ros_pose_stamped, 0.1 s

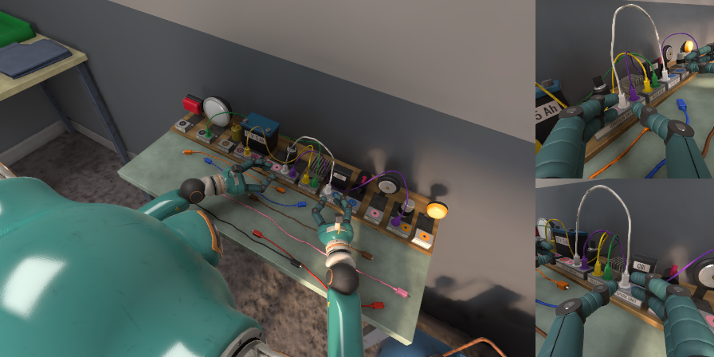R 520 -170 74, 88 46 -10, 47 -87 17, 17, tips 0 -18 145, 12 16 147, -12 16 147. L 521 35 71, 82 -57 -10, -57 -77 -28, 17, tips 0 18 145, 12 -16 147, -12 -17 146. Base. Camera 12 -221 729, 57 29 -77, 50 -86 5
right_pose: {position: {x: 0.5197, y: -0.1700, z: 0.0739}, orientation: {x: -0.701, y: -0.238, z: -0.664, w: 0.102}}
right_gripper: {position: 0.0171}
right_thumb: {thumb_x: 0.0000, thumb_y: -0.0178, thumb_z: 0.1455}
right_index: {index_x: 0.0115, index_y: 0.0163, index_z: 0.1466}
right_middle: {middle_x: -0.0115, middle_y: 0.0164, middle_z: 0.1465}
left_pose: {position: {x: 0.5214, y: 0.0354, z: 0.0705}, orientation: {x: 0.670, y: -0.320, z: 0.661, w: 0.107}}
left_gripper: {position: 0.0172}
left_thumb: {thumb_x: 0.0000, thumb_y: 0.0179, thumb_z: 0.1453}
left_index: {index_x: 0.0115, index_y: -0.0161, index_z: 0.1467}
left_middle: {middle_x: -0.0115, middle_y: -0.0167, middle_z: 0.1464}
base: {forward: 0.0000, left: 0.0000, turn_left: 0.000}

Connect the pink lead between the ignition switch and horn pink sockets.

right_pose: {position: {x: 0.4890, y: -0.1895, z: 0.0836}, orientation: {x: -0.730, y: -0.281, z: -0.620, w: 0.067}}
right_gripper: {position: 0.0204}
right_thumb: {thumb_x: 0.0000, thumb_y: -0.0196, thumb_z: 0.1457}
right_index: {index_x: 0.0115, index_y: 0.0178, index_z: 0.1466}
right_middle: {middle_x: -0.0115, middle_y: 0.0181, middle_z: 0.1465}
left_pose: {position: {x: 0.4905, y: 0.0517, z: 0.0832}, orientation: {x: 0.704, y: -0.347, z: 0.614, w: 0.088}}
left_gripper: {position: 0.0205}
left_thumb: {thumb_x: 0.0000, thumb_y: 0.0194, thumb_z: 0.1453}
left_index: {index_x: 0.0115, index_y: -0.0184, index_z: 0.1466}
left_middle: {middle_x: -0.0115, middle_y: -0.0182, middle_z: 0.1464}
base: {forward: -0.0001, left: 0.0002, turn_left: 0.000}
